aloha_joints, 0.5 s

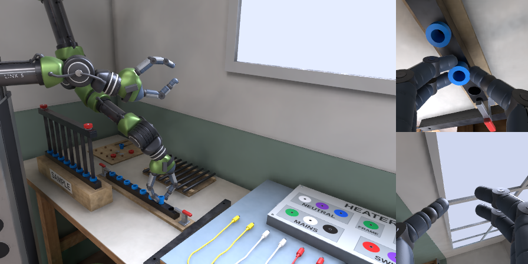R joints 0 -48 141 -1 -28 1, 404 -222 501, 97 0 25, -25 0 97, 30, tips 0 -24 146, 12 23 147, -12 23 147. L joints -50 11 56 -33 -39 -107, 397 -136 58, -7 -18 -98, 100 -4 -7, 14, tips 0 15 144, 12 -14 146, -12 -17 146. Torso joints 831. Base. Camera 191 -1000 619, 34 88 -34, 94 -35 3
[-0.874, 0.193, 0.972, -0.573, -0.687, -1.870, 0.11, 0.000, 0.015, 0.144, 0.012, -0.014, 0.146, -0.012, -0.017, 0.146, -0.003, -0.840, 2.460, -0.012, -0.490, 0.013, 0.24, 0.000, -0.024, 0.146, 0.012, 0.023, 0.147, -0.012, 0.023, 0.147, 0.831, 0.000, 0.000, 0.000]

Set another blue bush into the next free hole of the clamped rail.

[-0.923, 0.284, 0.836, -0.664, -0.773, -1.820, 0.00, 0.000, -0.002, 0.136, 0.012, -0.003, 0.141, -0.012, 0.003, 0.137, -0.004, -0.840, 2.460, -0.013, -0.490, 0.014, 0.24, 0.000, -0.024, 0.146, 0.012, 0.023, 0.147, -0.012, 0.023, 0.147, 0.831, 0.000, 0.000, 0.000]
